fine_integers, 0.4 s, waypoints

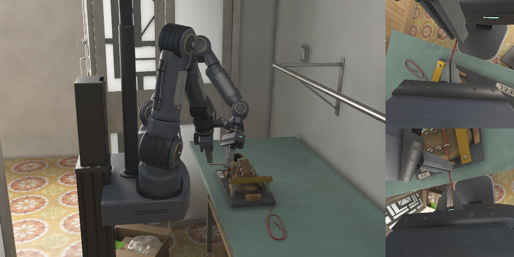R 264 19 946, 20 26 -94, -18 -94 -30, 14. L 333 20 915, -31 -47 -82, -26 88 -40, 2. Base. Camera -24 -1472 1535, 14 94 -30, 99 -15 0
26395,1931,94618,-28268,2975,-2498,1366,33309,2013,91468,2599,-26749,6467,236,0,0,0

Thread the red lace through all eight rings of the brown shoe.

26479,1668,94671,-28357,2654,-2509,3377,33247,2557,91521,2286,-26908,6344,36,2,3,0
